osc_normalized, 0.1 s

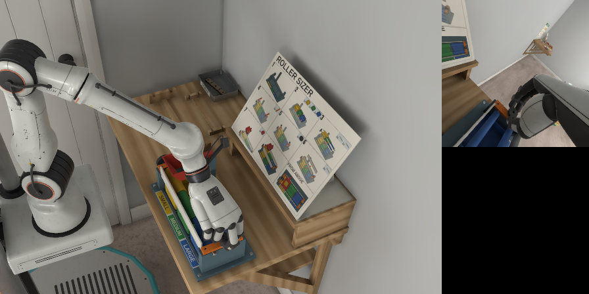R 453 -301 132, -1 1 -100, 25 -97 -1, 20, tips 21 45 176, 33 87 178, 9 86 178, -15 61 80, -31 59 72. Base. Camera 135 -995 1232, 28 65 -71, 92 -39 2

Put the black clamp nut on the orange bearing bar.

[-0.005, 0.001, -0.015, 0.000, 0.000, 0.000, 0.93, 0.000, 0.000, 0.000, 0.000, 0.000, 0.000, 0.000, 0.000, 0.000, 0.000, 0.000, 0.000, 0.000, 0.000, 0.000, 0.000, 0.000, 0.000]
